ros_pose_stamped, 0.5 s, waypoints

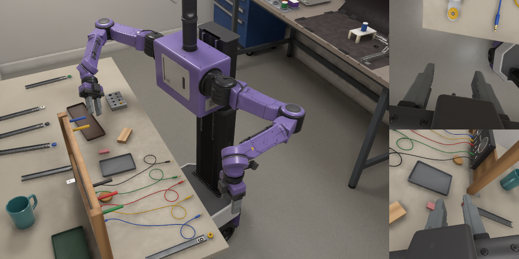R 478 -98 175, 33 80 -50, 83 1 56, 28. L 327 585 121, 1 0 -100, -24 -97 0, 60. Base. Camera 962 1199 1169, -47 -61 -64, -79 62 0
right_pose: {position: {x: 0.4782, y: -0.0978, z: 0.1755}, orientation: {x: -0.509, y: -0.699, z: -0.487, w: 0.122}}
right_gripper: {position: 0.0278}
left_pose: {position: {x: 0.3269, y: 0.5851, z: 0.1211}, orientation: {x: -0.992, y: 0.123, z: -0.004, w: 0.001}}
left_gripper: {position: 0.0598}
base: {forward: 0.0000, left: 0.0000, turn_left: 0.000}

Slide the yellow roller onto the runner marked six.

right_pose: {position: {x: 0.4787, y: -0.0979, z: 0.1752}, orientation: {x: -0.510, y: -0.699, z: -0.487, w: 0.122}}
left_pose: {position: {x: 0.2990, y: 0.5855, z: 0.1510}, orientation: {x: -0.992, y: 0.123, z: 0.000, w: -0.001}}
